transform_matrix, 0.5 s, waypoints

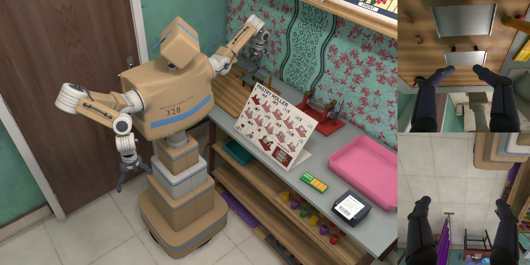R 273 -383 229, 0 0 -100, 0 100 0, 126, tips 0 -74 146, 0 74 147. L -120 674 145, 0 -26 -97, 100 -1 0, 34, tips 0 26 146, 0 -25 146. Base. Camera 1138 -679 1345, -58 43 -69, 60 80 -2
right matrix: -1.000 0.000 -0.001 0.273 0.000 1.000 0.000 -0.383 0.001 0.000 -1.000 0.229; gripper: 0.126; thumb: 0.000 -0.074 0.146; index: 0.000 0.074 0.147
left matrix: 0.005 1.000 -0.003 -0.120 0.966 -0.006 -0.259 0.674 -0.260 -0.002 -0.966 0.145; gripper: 0.034; thumb: 0.000 0.026 0.146; index: 0.000 -0.025 0.146
base: 0.000 0.000 0.000

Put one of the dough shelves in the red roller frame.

right matrix: -1.000 0.000 -0.003 0.273 0.000 1.000 0.000 -0.383 0.003 0.000 -1.000 0.229
left matrix: 0.006 1.000 0.000 -0.117 0.967 -0.006 -0.255 0.674 -0.255 0.002 -0.967 0.125; gripper: 0.126; thumb: 0.000 0.072 0.147; index: 0.000 -0.074 0.147
